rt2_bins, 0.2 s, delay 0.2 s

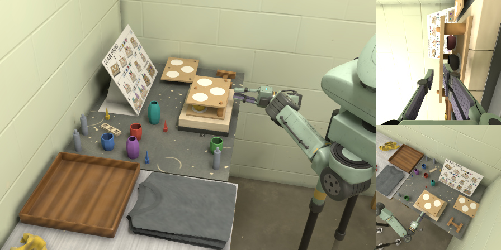R 52 -700 136, 71 -70 3, 2 -2 -100, 21. Base. Camera 1198 518 1158, -47 -66 -59, -82 57 3

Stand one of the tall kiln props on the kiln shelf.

0 128 128 128 128 128 128 210 128 128 128
